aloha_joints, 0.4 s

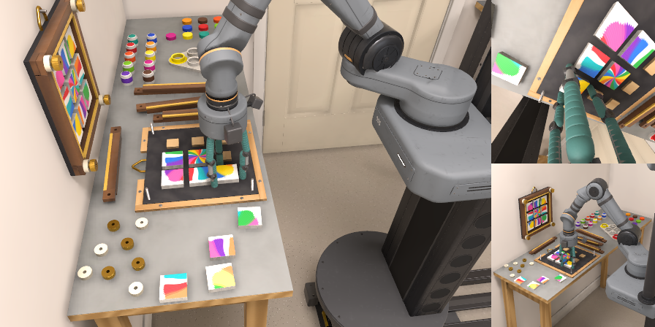R joints 38 -52 32 116 -9 36 -70, 507 -13 25, 0 0 -100, 97 -26 0, 64. Torso joints 700. Camera 544 667 700, -9 -72 -69, -99 12 0
[0.660, -0.912, 0.566, 2.032, -0.163, 0.632, -1.216, 0.50, 0.700]

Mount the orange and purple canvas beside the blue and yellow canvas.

[0.549, -0.896, 0.484, 1.976, -0.219, 0.796, -1.049, 0.50, 0.700]
